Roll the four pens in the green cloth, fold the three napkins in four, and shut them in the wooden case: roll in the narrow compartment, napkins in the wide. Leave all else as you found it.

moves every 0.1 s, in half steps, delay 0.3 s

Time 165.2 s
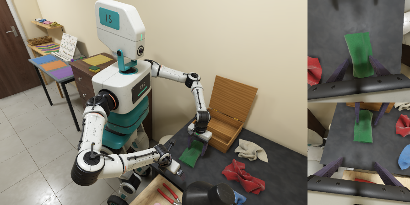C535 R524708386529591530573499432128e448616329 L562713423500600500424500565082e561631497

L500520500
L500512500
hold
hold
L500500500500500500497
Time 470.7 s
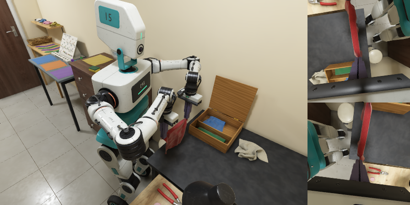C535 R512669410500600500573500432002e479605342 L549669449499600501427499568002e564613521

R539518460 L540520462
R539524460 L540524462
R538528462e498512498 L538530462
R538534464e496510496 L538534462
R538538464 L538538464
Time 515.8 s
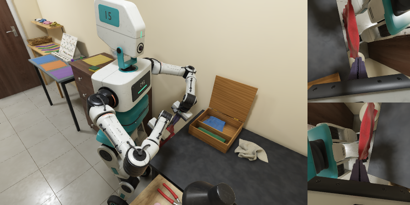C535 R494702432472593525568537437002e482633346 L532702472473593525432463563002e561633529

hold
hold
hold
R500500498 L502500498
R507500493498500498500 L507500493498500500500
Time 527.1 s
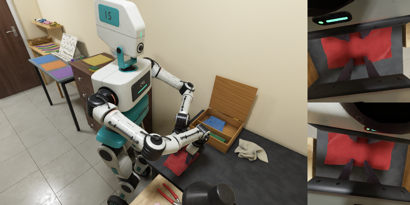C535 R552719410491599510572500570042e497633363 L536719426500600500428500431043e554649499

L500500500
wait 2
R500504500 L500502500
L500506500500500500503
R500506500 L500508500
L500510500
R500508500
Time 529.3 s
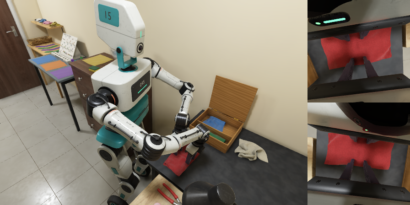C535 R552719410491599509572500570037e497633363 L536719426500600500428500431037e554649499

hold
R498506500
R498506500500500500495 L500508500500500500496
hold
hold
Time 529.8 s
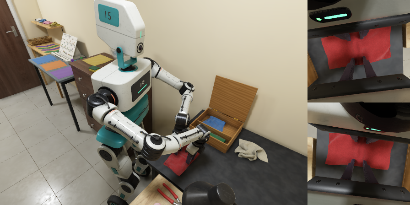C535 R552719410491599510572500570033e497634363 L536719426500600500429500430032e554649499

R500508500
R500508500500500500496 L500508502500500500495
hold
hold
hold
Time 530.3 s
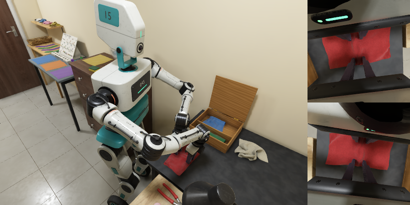C535 R552719410491599510572500570029e497633363 L536719426500600500428500430029e554649499

R500506500502500502495 L500508502502500500496
hold
R500508502500498500500
L502510502
R500508502500500500495 L502510502500500500495
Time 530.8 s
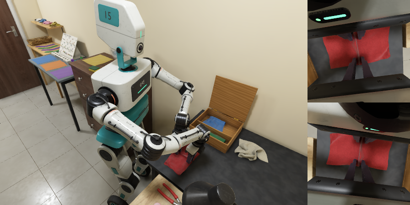C535 R552719409490599510572500570020e497634363 L536719426500600500428500430021e554649499

hold
hold
L500508502
R500508500502500500496 L500508502500500500496
hold
L502510502
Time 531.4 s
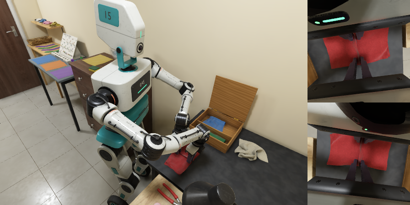C535 R552719410491599509571500570016e498633363 L536719426500600500428500430016e554649499

hold
R500510500500500500497 L502508502502500500496
R500510500500500500505
R500508500500500500508
R498508500500500502490
R498508500500500502497 L500510502500500500497
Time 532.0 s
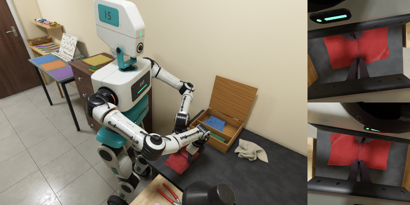C535 R552719410491599510571500570010e497634363 L536719426500600500428500430008e554649499

hold
L500508502500500500505
R500510498500500500505
R500510498500500500495 L502510502500500500495
hold
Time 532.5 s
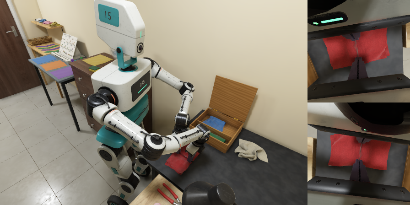C535 R552719410491599509571500570002e498634363 L536719426500600500428500430002e554649498

hold
hold
R498508498
hold
hold
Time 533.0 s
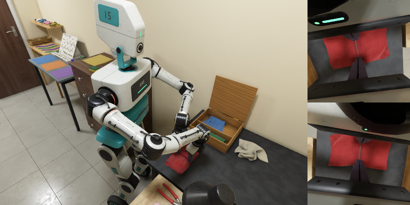C535 R552719410491599509571500570002e498634363 L536719426500600499428500431002e554649499

hold
R498500498 L500498502
R498490498 L500488502
R500480500 L502480502
R500474500 L500476502
R500476500 L500476500500498498500
R500478498498502500500 L500478500
R500486498 L500486500500500500500
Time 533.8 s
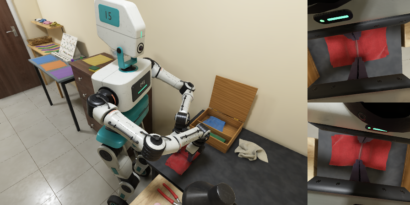C535 R552717410491599510571500570002e497633362 L536717426500600500428500431002e555649499

R500496500
hold
hold
hold
L500500500500500500513
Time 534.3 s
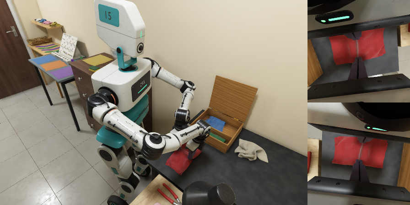C535 R552712409491599509572500569002e497630361 L536712426501600499429500430002e555647499

hold
hold
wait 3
L500500500500500500515
hold
hold
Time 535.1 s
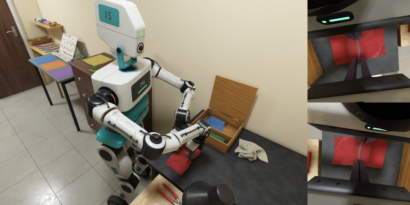C535 R552712409491599509572500569002e497630362 L536712426501600500429500430015e555647499

hold
L500506500500500500522
L500512500
hold
hold
hold
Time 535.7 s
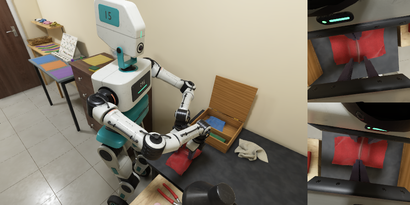C535 R552712409491599509572500569002e497630362 L536713426501600500429500430051e555647499

L498508500
L498516500
L498518500
L498516500
L500516500
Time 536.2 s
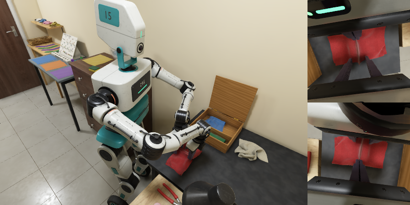C535 R552712409491599509572500569002e497630362 L536715426501600500429501430052e555648499

L500516500
L500510500
hold
hold
L500502500500500500493
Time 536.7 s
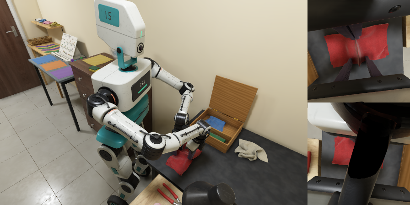C535 R552712409491599509572500569002e497630362 L536719426501600500428500430052e554650499

L500504500
L500506500
L500506502500500500504
L500506502
hold
L500506502500500500495
hold
L500508502
hold
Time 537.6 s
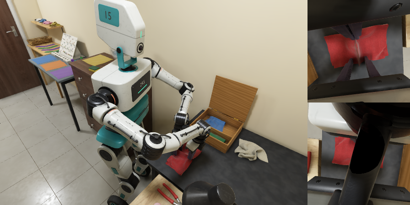C535 R551712409491599509572500569002e497630362 L536719426501600499428500430046e554650499

hold
L500506502
L500506502502500500495
hold
L500506502500500500494
hold
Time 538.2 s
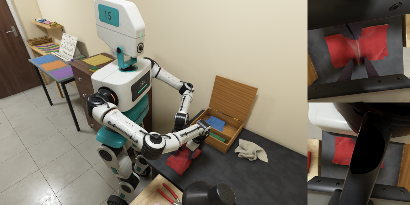C535 R551712409491599509572500569002e497630362 L536719426501600499428500430040e554650499

L500506502500500500495
hold
L500506500502500500494
hold
L500506502500500500495
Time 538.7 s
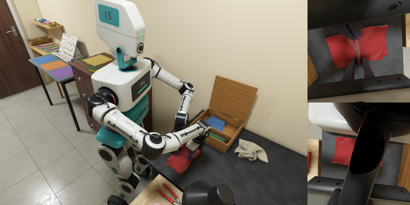C535 R552712409491599509572500569002e497630362 L536719426501600499428500430025e554650499

hold
L500506502500498500495
hold
L500506502500500500496
hold
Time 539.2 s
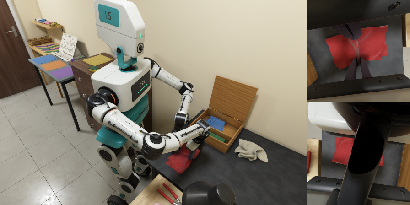C535 R552712409491599509572500569002e497630362 L535719426501600499428500430015e554650499

L500506500502500500495
hold
hold
hold
hold
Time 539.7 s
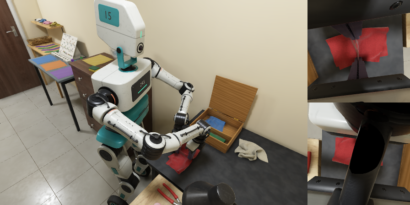C535 R552712409491599509572500569002e497630362 L536719426502600499429501430003e554650499

hold
L500506500500500502510
L500506500500500502505
L500506500500500500508
L498506500
L498504500
hold
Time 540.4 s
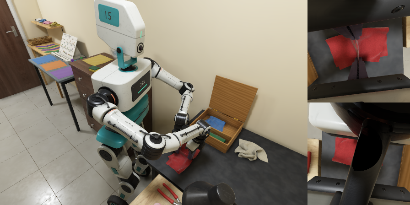C535 R551712409491599509572500569002e497630362 L536719426501600500429500430003e554650499

hold
hold
L500504500500500500506
L498504500
L498504500500500500505
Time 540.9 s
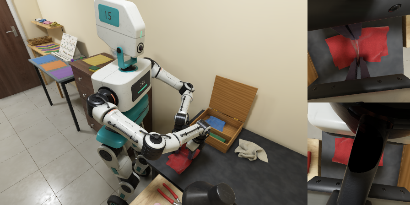C535 R552712409491599509572500569002e497630362 L535719426501600500429501430011e554650499

hold
L498504500500500500506
hold
L498504500500500500506
L498504498
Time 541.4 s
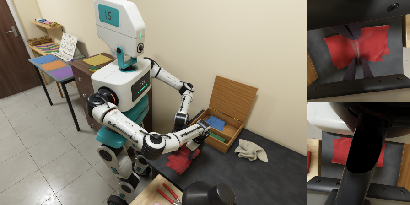C535 R552712409491599509572500569002e497630362 L535719426501600499429500430027e554650499

L498504498500500500505
hold
L498504500
hold
hold
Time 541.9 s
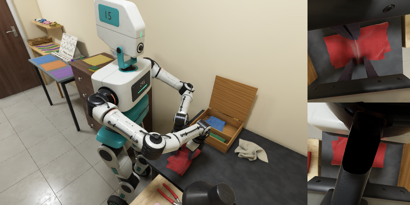C535 R552712409491599509572500569002e497630362 L535719425501600499429500430038e554650499

hold
L498504500500500500507
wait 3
L500502500502500502507
hold
L498504500500500500507
hold
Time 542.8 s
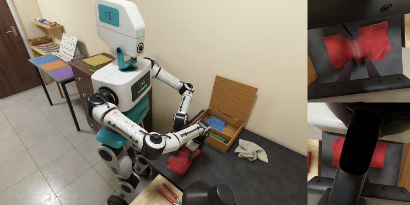C535 R552712409491599509572500569002e497630362 L535719425502600499429500430044e554650499

L498504500500500500507
L498504498
L496504498500500500507
hold
L498504500500500500507
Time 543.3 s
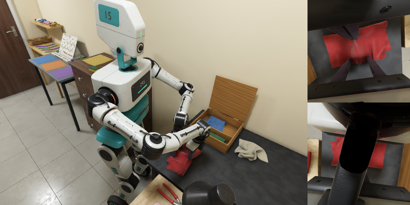C535 R551712409491599509572500569002e497630362 L535719425501600499429500430065e553650498

L496504500
hold
L498504500
L498504500
hold
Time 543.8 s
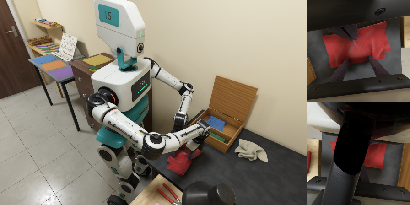C535 R551713409491599509572501570002e497630362 L534719425501600499429500430078e553650498

hold
L498504500500500500493
L498506500
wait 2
L498508502
L500508502
L500508502502502500495
hold
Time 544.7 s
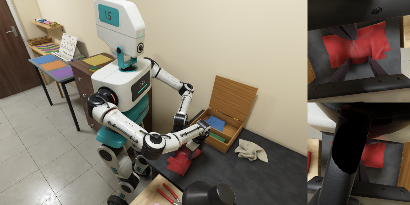C535 R551712409491599509572500569002e497630362 L534719424502600499429500430071e553650498

hold
hold
L500508502500500500494
hold
L500508504
hold
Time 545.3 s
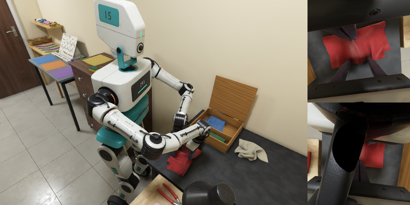C535 R551712409491599509572500569002e497630362 L534719424501600499428500430066e553650497

L500508504502500500495
hold
hold
hold
L502508502502500500494
